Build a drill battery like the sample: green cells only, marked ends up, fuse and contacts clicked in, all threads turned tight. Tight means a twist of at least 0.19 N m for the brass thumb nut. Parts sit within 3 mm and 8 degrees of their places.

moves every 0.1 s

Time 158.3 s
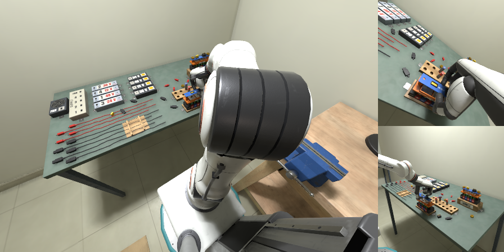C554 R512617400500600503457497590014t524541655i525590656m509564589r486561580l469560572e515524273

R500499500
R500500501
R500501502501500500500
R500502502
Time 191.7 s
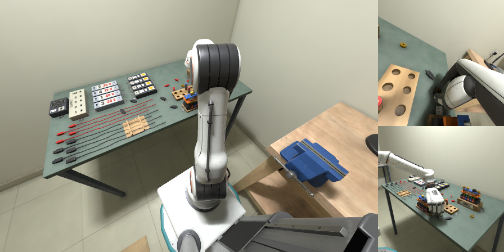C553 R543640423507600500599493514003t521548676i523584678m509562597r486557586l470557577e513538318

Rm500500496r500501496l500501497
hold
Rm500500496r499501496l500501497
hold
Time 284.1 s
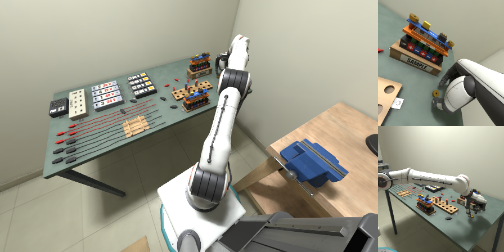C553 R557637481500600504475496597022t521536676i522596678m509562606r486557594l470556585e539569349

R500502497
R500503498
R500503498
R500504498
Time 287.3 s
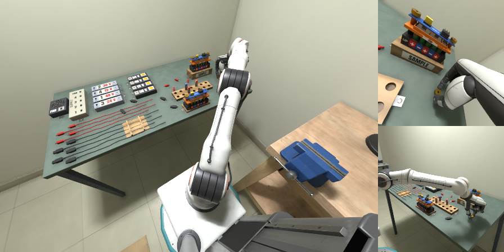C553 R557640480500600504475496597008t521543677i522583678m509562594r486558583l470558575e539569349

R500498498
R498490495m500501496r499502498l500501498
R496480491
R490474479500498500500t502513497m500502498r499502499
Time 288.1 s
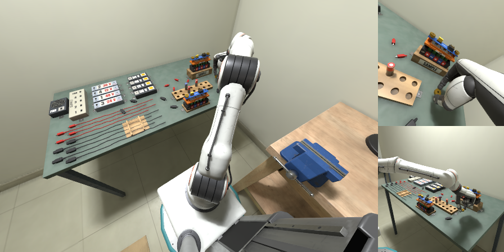C553 R549628463500600505468495595009t522544677i522584678m509564589r486560580l469559573e534550333

R478482454498493501500
R478482455499493501500
R478483455499493500500
R478483455498493500500
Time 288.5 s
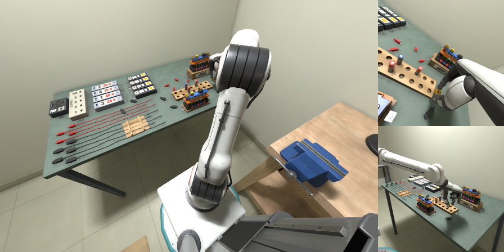C553 R540621444500600506459495591009t522544677i522584678m509564589r486560580l469559573e528538316

R478483455498493501500
R478482455498494501500
R479482456498494501500t500512497r500501499
R480484458498494500500
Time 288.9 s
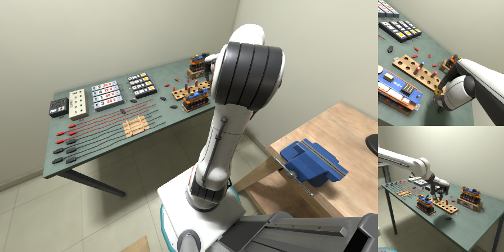C553 R530614424499600505451495587009t522544677i522584678m509564589r486560580l469559573e522531298

R483488463498494500500
R487495474
R492503484498498501500
R497505493
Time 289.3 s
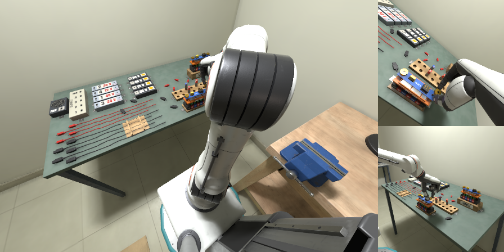C554 R525608409499600504446496584009t521544677i522584678m509564589r486561580l469559572e519525284

hold
R500499500
hold
hold
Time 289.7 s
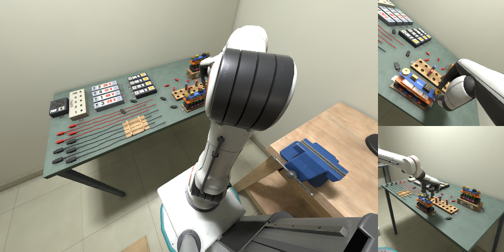C554 R525609408499600503446497584009t521544677i522584678m509564589r486561580l469559572e519525284

R500501499499500500500
R501503500498499500500
R501504500
R500504500
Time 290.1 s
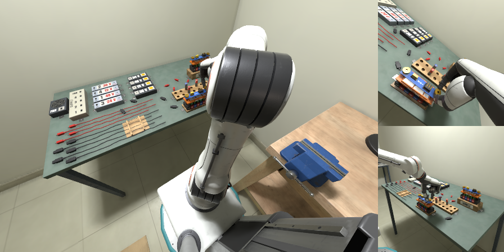C554 R525610408499600501445498584009t521544677i522584678m509564589r486561580l469559572e519525286

R499504499
R500505499
R500505499
R500504499
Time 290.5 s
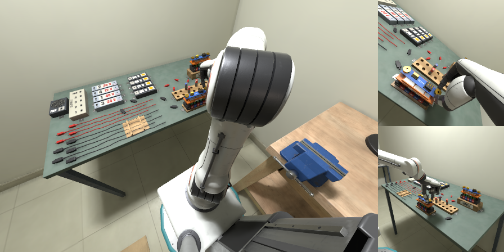C554 R525612408499600502445498584009t521544677i522584678m509564589r486561580l469559572e519525286

R500499499
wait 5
Rt502510497i502490497
R500499499t501504499i501496499
Rt500499500i500501500
R500499499501500500500
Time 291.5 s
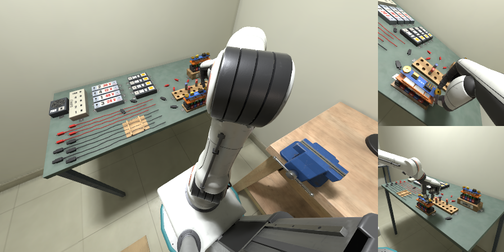C554 R525612408499600502445498584011t521543677i522585679m509564589r486561580l469559572e519525286

R500502497503500502500t500498500i500501500
R500504495505501503500t500498500i500502500
R501504495504501502500t500496500i499505500m500500501r500500501l500500501
Rt500492500i498512499m500501505r500497504l500499502
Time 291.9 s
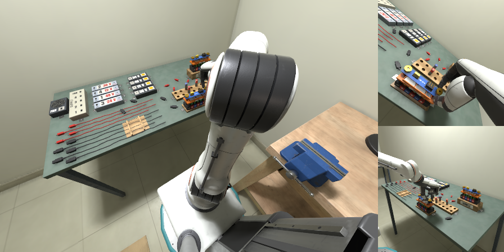C554 R525613407496600506446493584014t521541677i522588679m509564589r486561580l469559572e519525283

Rt500495500i498512499m500498509r500497509l501497507
Rt500498500i499506499m499498511r500500506l501498504
Ri501500500r500499504l501498507
Ri501497500r500500503l501499506
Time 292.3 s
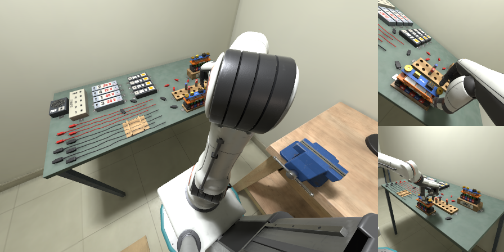C554 R525613407496600507446492584024t521535677i521599678m509562601r486558587l469556579e519525283

R500499500t500501500m500500503
Rm500500503r500500503
Rm500500503r500500503
R499500500m500500502l500500501
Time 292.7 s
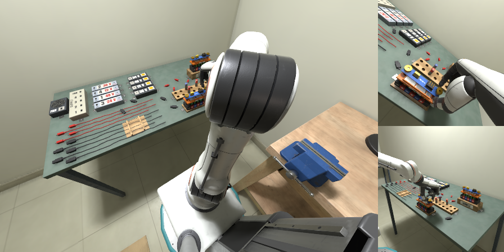C554 R525613407496600507446492584022t521536677i522597678m509562604r486558592l470555584e519525283

Rm500500502r500499502
hold
hold
R501498500
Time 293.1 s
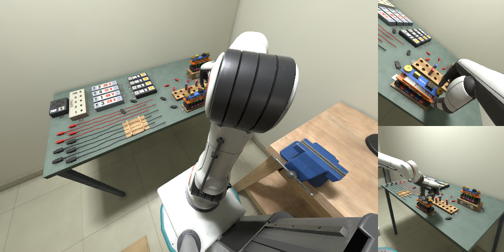C554 R525613407496600507446492584022t521536677i522597678m509562605r486557594l469555585e519525284

hold
hold
hold
Rt500505500i499496500
hold
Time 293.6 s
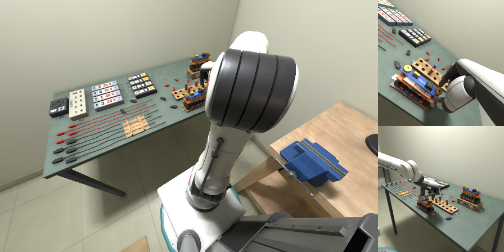C554 R526613408496600507446492584019t521539677i521595678m509562605r486557594l469555585e519525284

Rt501505500i500495500
Rt500505500i500495500
Rt500504500i500495500
Rt500504500i500495500
